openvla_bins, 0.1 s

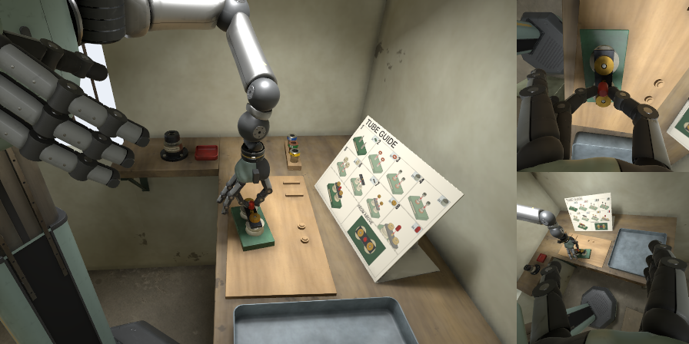R -146 -62 307, 64 27 72, 44 65 -63, 126, tips 0 -75 145, 23 74 147, 0 74 147, -23 74 147. L -19 83 918, -3 83 56, 98 -8 18, 12, tips 0 16 145, 23 -86 142, 0 -14 146, -23 -78 145. Base. Camera 695, 3 -83 -56

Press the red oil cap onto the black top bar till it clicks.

128 128 128 128 128 128 255 128 128 128 128 128 128 128 128 128 128 128 128 129 129 128 126 128 128 0 128 120 122 128 128 128 128 138 118 128 128 128 128 128 128
